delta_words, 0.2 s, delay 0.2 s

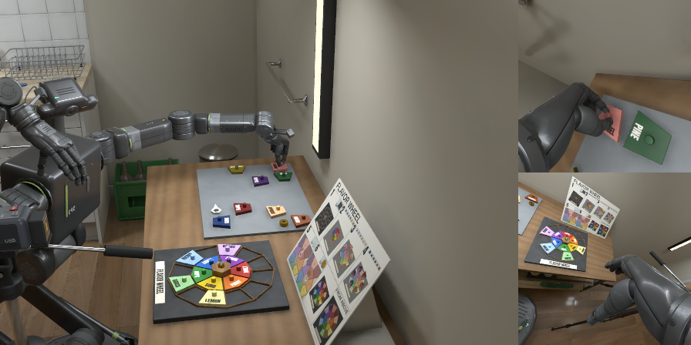R -482 603 1272, -1 100 1, 96 1 -28, 96, tips 15 -12 123, 21 106 124, 4 106 125, -13 107 122, -28 104 102. L 76 956 2102, -1 100 0, -53 0 -85, 2, tips 15 -34 124, 16 -57 126, 7 -45 63, -10 -41 57, -22 -41 51. Base. Camera 997, -1 43 90, 100 1 0

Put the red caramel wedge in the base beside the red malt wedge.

R left 1 tipaway 0t500500500 L left 7 up 43 near 38 cw 12 close 1t501490497i501510497m500499499r500498499l500500500 B500500500
